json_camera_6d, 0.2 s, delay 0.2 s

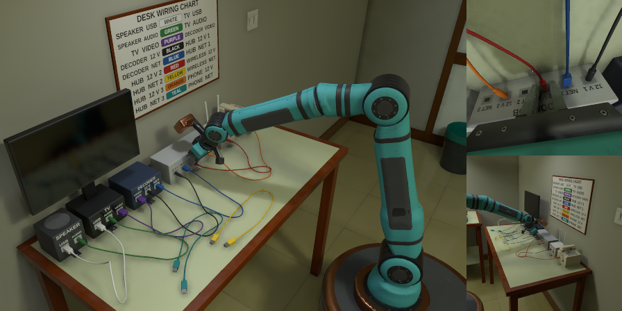R -150 21 1563, -44 53 72, -59 44 -68, 23. Base. Camera 915, 0 -84 -54
{"arm": {"position": [-0.150, 0.021, 1.563], "rotation": [0.675, 0.728, -0.115, -0.588, 0.438, -0.680], "gripper": 0.023}, "base": [0.000, 0.000, 0.000]}

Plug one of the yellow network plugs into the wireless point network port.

{"arm": {"position": [-0.147, 0.017, 1.556], "rotation": [0.694, 0.712, -0.107, -0.563, 0.443, -0.697], "gripper": 0.025}, "base": [0.000, 0.000, 0.000]}
